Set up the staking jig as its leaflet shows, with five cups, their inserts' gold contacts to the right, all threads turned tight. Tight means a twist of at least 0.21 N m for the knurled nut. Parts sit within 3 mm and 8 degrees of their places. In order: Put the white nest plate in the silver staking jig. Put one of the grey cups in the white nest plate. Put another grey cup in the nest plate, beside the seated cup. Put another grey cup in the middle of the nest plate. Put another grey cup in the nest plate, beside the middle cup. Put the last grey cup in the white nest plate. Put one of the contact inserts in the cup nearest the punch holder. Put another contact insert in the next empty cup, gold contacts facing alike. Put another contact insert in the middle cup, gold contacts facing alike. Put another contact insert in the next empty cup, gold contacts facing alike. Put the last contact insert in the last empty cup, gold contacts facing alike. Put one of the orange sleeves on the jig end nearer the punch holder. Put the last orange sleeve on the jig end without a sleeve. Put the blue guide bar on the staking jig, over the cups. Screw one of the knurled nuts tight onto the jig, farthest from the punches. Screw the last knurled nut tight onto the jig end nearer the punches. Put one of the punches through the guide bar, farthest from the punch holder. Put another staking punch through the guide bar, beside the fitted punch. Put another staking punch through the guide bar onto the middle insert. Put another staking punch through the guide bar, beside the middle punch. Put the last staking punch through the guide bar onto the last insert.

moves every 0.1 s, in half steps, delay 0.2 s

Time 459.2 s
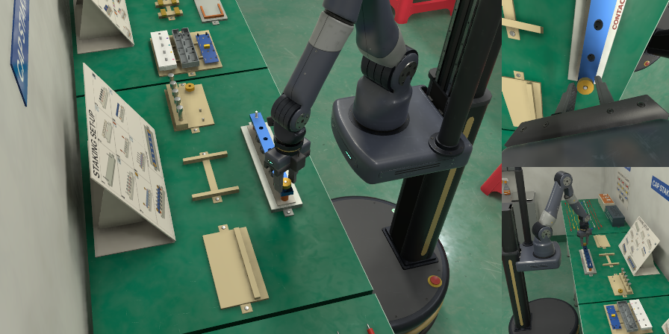C546 R527769494500600500559500581037e557635520

R499498502500400500500
R501500503500398500500
R501500503502398501500
R502498501502398501500
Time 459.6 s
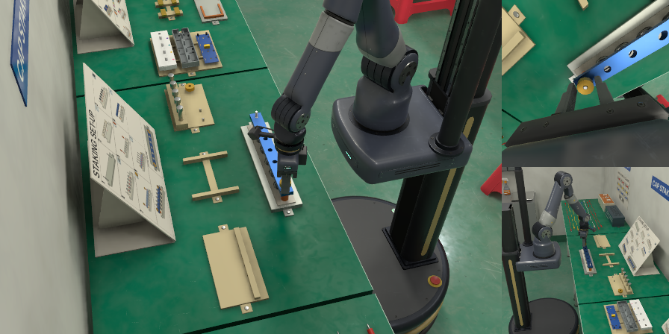C546 R526769494500600500486500599037e557635520

R500498500502400501500
R499500502500400500500
R501500503500400500500
R501498503502400501500
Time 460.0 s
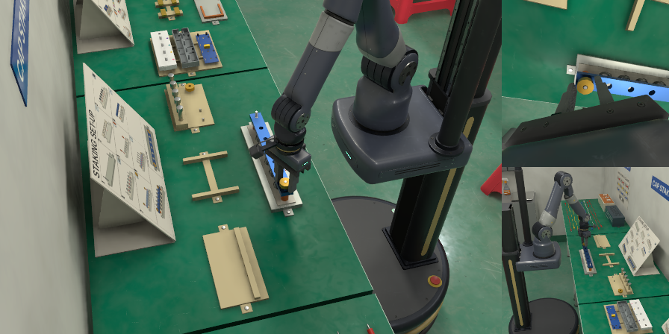C546 R527769494500600500420500560037e557635520

R500498500502398501500
R500500500502398501500
R501500503500398500500
R501498503500400500500
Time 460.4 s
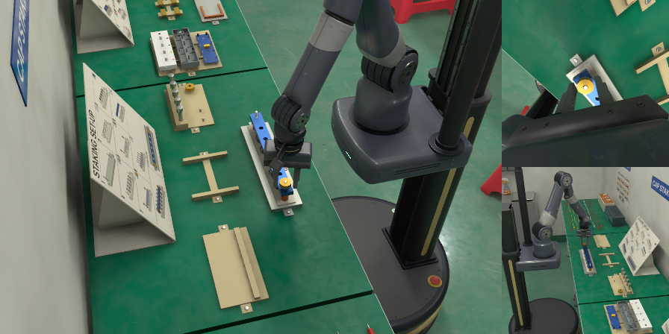C546 R527769494500600500401500487037e557635520

R499498502502398501500
R500500500502400501500
R501500503500400500500
R501498503500398500500
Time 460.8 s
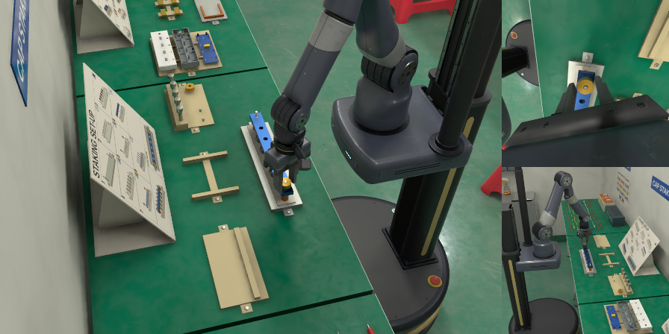C546 R527769494500600500438500422037e557635520

R499498502500404500500
R500500500500434500500
R502500501500466500500
hold
